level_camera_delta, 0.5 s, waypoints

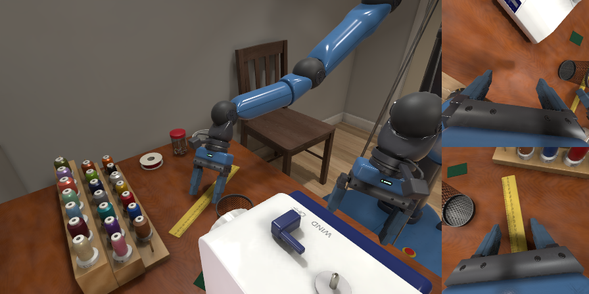R -71 480 533, -29 82 -50, -86 0 51, 63. L 237 405 348, -31 94 -16, -89 -23 40, 94. Camera 1251, -3 53 85, 100 6 0

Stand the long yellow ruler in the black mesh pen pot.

R500503500 L500500500
